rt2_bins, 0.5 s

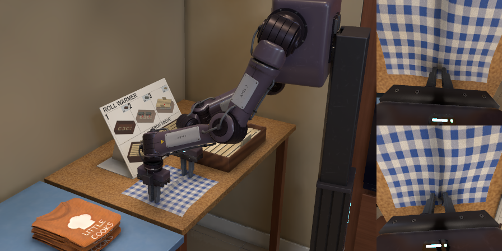R 441 5 13, 0 0 -100, 98 -19 0, 21. L 481 217 13, 0 0 -100, -98 19 0, 12. Base. Camera -228 1627 1002, 35 -84 -41, -93 -38 0

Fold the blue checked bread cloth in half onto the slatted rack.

0 128 128 128 128 128 129 234 128 128 128 128 128 128 246 128 128 128
